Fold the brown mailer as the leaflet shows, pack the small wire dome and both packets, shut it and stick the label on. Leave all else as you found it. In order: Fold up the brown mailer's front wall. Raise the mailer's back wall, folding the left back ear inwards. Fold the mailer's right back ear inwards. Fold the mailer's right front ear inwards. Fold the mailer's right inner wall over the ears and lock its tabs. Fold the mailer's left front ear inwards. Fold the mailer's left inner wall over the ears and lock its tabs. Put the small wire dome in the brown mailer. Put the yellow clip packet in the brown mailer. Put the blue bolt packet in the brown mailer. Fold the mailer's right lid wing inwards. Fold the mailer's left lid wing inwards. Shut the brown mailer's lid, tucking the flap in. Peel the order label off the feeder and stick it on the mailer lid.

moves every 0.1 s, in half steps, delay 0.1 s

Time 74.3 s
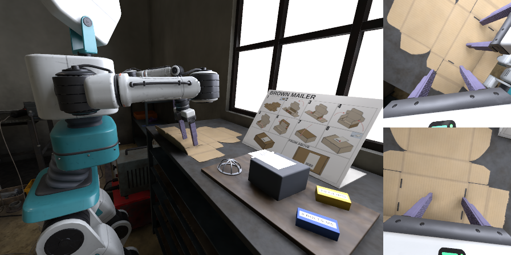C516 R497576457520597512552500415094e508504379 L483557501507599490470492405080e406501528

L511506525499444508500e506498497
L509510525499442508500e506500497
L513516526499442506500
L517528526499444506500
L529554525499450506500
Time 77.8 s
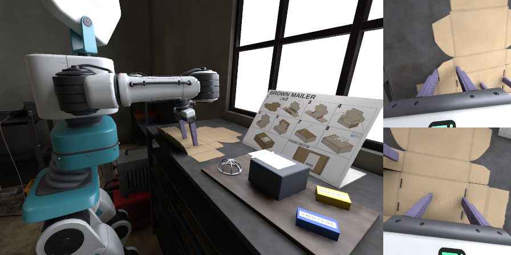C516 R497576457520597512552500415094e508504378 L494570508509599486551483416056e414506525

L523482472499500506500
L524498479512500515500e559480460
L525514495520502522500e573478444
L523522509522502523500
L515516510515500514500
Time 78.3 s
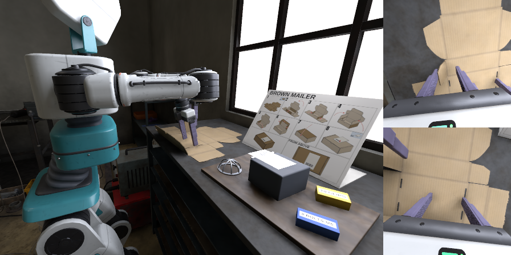C516 R497576457520597512552500415094e508504379 L500568504498600492551494414056e424502517

L508506505
hold
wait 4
L502504500
hold
hold
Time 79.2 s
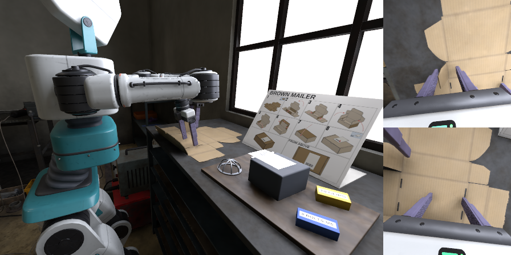C516 R497576457520597512552500415094e508504379 L501569504495600497552500414055e430502512

hold
L502504500500500502460
L502504500500500502460
L502504500500500500460
L502502502
L502502502498500500460
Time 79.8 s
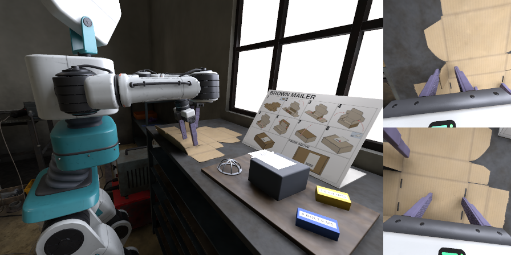C516 R497576457520597512552500415095e508504379 L501569504494600497552500414037e430502512

L504502502498500500474
hold
hold
hold
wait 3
L502502500502500498505
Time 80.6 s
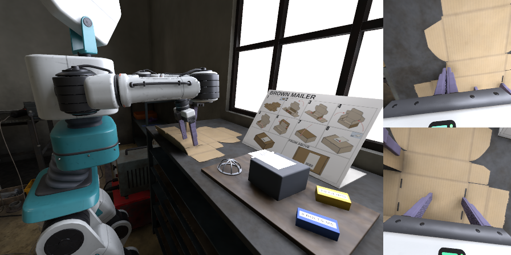C516 R497576457520597512552500415095e508504379 L501569505494600496552500414002e430502512

L500500498505500494500
L498498498503500492500
L496496498501500494500
L487490491
L475484485498500504500
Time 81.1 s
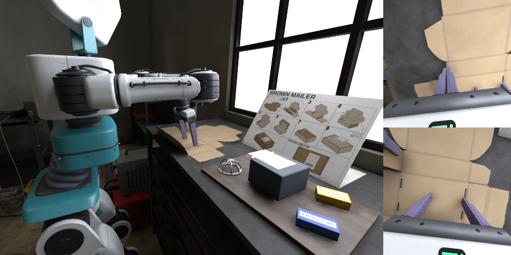C516 R497576457519597512552500415095e508504378 L500569504500600500552500414002e426502515

R495534493 L466480478495502508505
R495534493496500502500 L463482474493502511500
R497534494 L459490471493502513500
L457498469491504513500
L453506467490504515500
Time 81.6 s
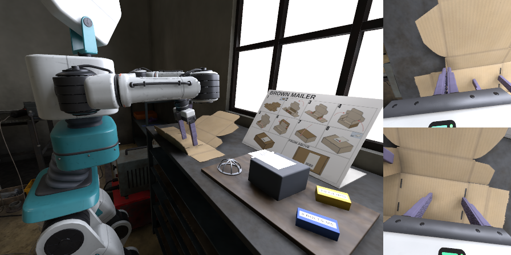C516 R497576457519597512554500416094e508504378 L492564500496600498553501415003e421500519

L455512469490504515500
L472512479493504511500
L487510489
hold
hold
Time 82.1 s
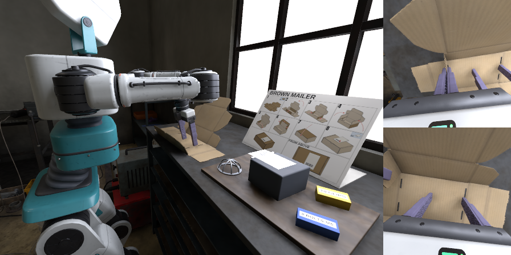C516 R497576457519597512554500416094e508504378 L485565495490599494552500415003e420501520

L485514488500500498500
L474520483505498490500e467496523
L474524483510498485500
L479524488512500479500
L483526490515502477500
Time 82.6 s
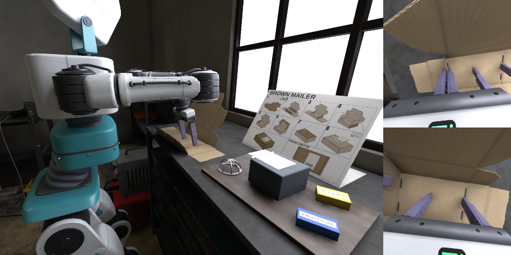C516 R497576457519597512554500416094e508504378 L482567493499600500554500416003e414500524

L485528490515500477500
L489534493512500479500
L490540495510500483500
L494544497505502490500
L500544500502502496500
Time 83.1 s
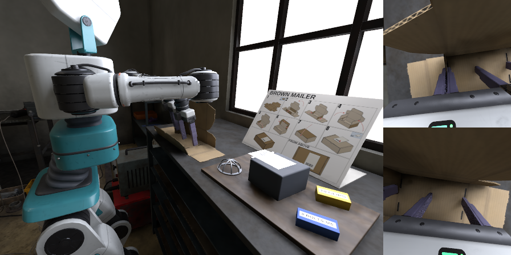C516 R497576457519597512554500416094e508504378 L478572491523596515554500416003e405502529

L500550500
L500546500
L500536500
L500536500
hold
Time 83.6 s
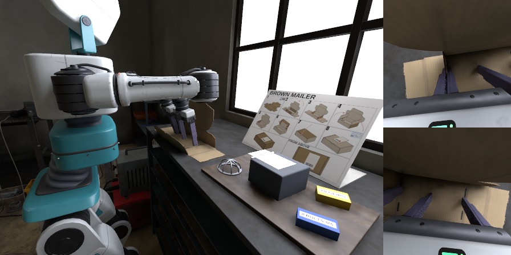C516 R497576457520597512554500416094e508504378 L478576491527595517553500415003e404504529

hold
R498516496496502504461
R503498492
R517482472500502498500
R536468448507500493500
R550470427509500489500e518474407
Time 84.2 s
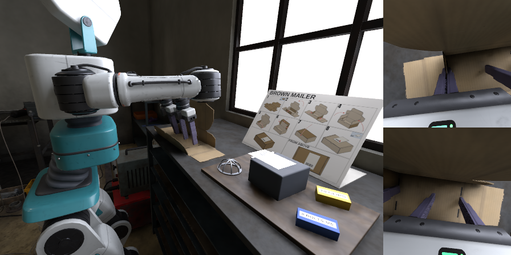C516 R499574453521597513553500415065e509503376 L478576491527595517553500415003e404504529

R557476418510500485500
R562480414508500483500
R568484415508500483500
R577490422510500481500
R585494437512500481500
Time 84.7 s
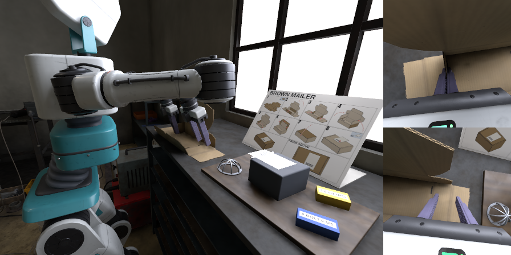C516 R515567430535591522553500416055e512500346 L478576491527595517553500415003e404504529

R593498480510500483500e488504442
R594502524508500485500
R572504554507502487500
R540508559505502492500
R494510540500500498500
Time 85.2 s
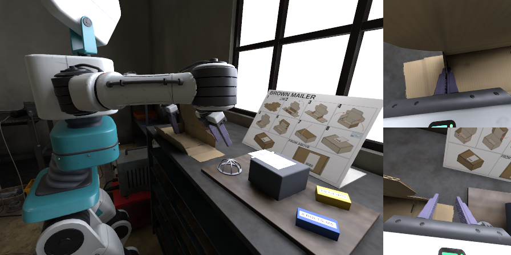C516 R536566432548583530553500415055e510502336 L478576491527595517553500415003e404504529

R454510517496500504500
R431510502493500511500
R421512503492500517500e503492525
R422512518490500519500e505488543
R428510532486500521500e505490563
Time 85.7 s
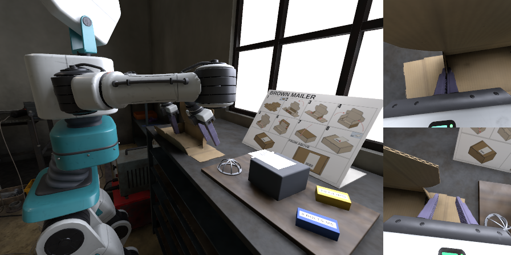C516 R521568435541587526553500415055e512502344 L478576491527595517553500415003e404504529

R444508550486500521500e501494579
R463504562488500519500e497498580
R483502559493498513500e495498564
R503502547495498510500e495502544
R516502540e494498536
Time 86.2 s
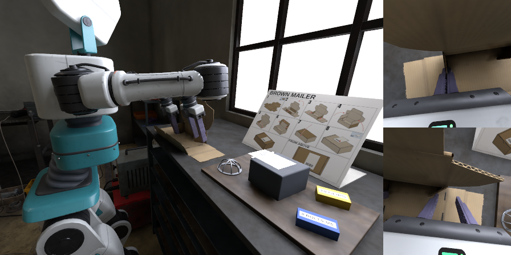C516 R510569448527595517553499415055e511500363 L478576491527595517553500415003e405504529

R515498532497500506500e495498526
R490468503495500510500e497484506
R464438466493500513500
R451444432492500515500
R454470410490500515500
